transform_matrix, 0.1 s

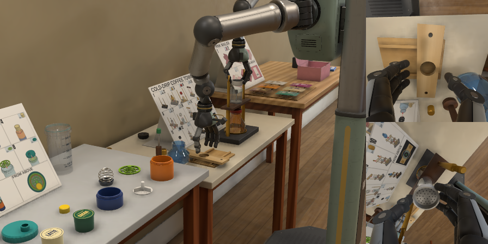R 409 -35 264, 0 0 -100, -79 -62 0, 51, tips 0 -37 145, 23 24 146, 0 32 147, -23 24 146. L 390 325 65, -1 1 -100, 11 99 1, 73, tips 0 47 145, 23 -44 147, 0 -44 147, -23 -44 147. Base. Camera -481 2008 732, 48 -83 -29, -87 -50 -1
right matrix: 0.618 -0.786 0.000 0.409 -0.786 -0.618 0.000 -0.035 0.000 0.000 -1.000 0.264; gripper: 0.051; thumb: 0.000 -0.037 0.145; index: 0.023 0.024 0.146; middle: 0.000 0.032 0.147; ring: -0.023 0.024 0.146
left matrix: -0.993 0.114 -0.008 0.390 0.113 0.993 0.010 0.325 0.009 0.009 -1.000 0.065; gripper: 0.073; thumb: 0.000 0.047 0.145; index: 0.023 -0.044 0.147; middle: 0.000 -0.044 0.147; ring: -0.023 -0.044 0.147
base: 0.000 0.000 0.000

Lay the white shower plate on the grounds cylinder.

right matrix: 0.618 -0.786 -0.013 0.410 -0.786 -0.618 0.002 -0.033 -0.010 0.009 -1.000 0.263; gripper: 0.036; thumb: 0.000 -0.024 0.142; index: 0.023 0.021 0.145; middle: 0.000 0.018 0.144; ring: -0.023 0.019 0.145
left thumb: 0.000 0.046 0.145; index: 0.023 -0.043 0.147; ring: -0.023 -0.044 0.146
